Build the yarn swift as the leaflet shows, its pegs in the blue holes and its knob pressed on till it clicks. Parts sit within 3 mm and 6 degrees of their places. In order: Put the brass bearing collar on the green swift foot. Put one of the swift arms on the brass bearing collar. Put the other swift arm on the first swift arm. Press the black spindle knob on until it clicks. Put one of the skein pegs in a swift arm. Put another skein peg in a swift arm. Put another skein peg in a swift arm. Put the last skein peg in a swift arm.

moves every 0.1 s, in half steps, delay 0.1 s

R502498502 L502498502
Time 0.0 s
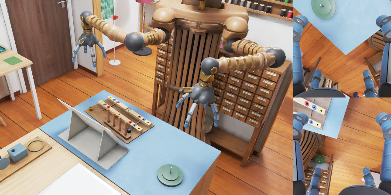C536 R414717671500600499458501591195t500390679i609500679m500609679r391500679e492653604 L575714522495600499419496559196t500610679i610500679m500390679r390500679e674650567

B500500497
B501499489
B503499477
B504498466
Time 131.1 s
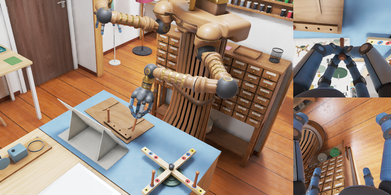C536 R431717807499600499534501594195t500390679i609500679m500609679r391500679e438653704 L507749555474593473595529510007t500514677i514501677m500488676r488500677e618674527

L593488449501484508500e620502528
L593488449504486504500e619502534
L591486450506486502500e611500538
L591492450510484497500e597496541
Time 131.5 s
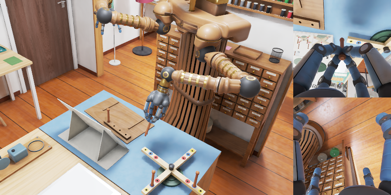C536 R431717806499600499534501594195t500390679i609500679m500609679r391500679e438653704 L524746544473592472592533520007t500514677i514501677m500488676r488500677e646674535

L591492448514484493500e587490542
L589492448515484491500e569490539
L589492448517484489500e559488536
L591494448521484486500e542482531
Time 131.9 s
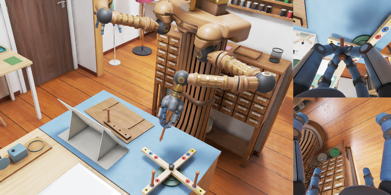C536 R431717806499600500534501594195t500390679i609500679m500609679r391500679e438653704 L544745533480596480591526533007t500514677i514501677m500488676r488500677e663672544

L591492448521484485500
L589492448519484483500
L583496450519486483500
L569508459515488485500e506492506
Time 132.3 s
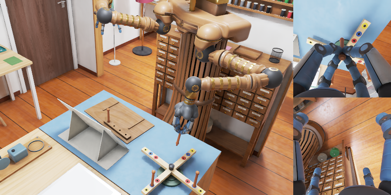C536 R431717806499600500534501594195t500390679i609500679m500609679r391500679e438653704 L564744522493600493588510547006t500514677i514501677m500488676r488500677e671669550

L552520470511490489500e498494500
L529530486505494492500e498506496
L510532495
L500520502m499516490r518501489
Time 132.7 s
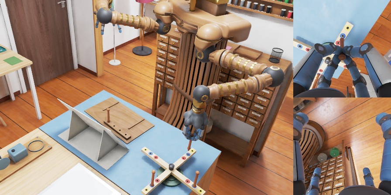C536 R431717806499600500534501594195t500390679i609500679m500609679r391500679e438653704 L573750516500600501585500552006t500514677i514501677m500488676r488500677e672671550

hold
L500498504
hold
hold
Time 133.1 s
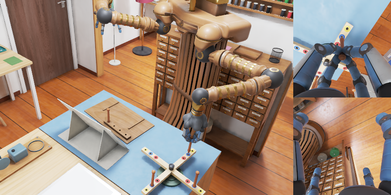C536 R431717806499600500534501594195t500390679i609500679m500609679r391500679e438653704 L573751516500600500585500552007t500514677i514501677m500488676r488500677e671671550

hold
hold
L498498504
hold
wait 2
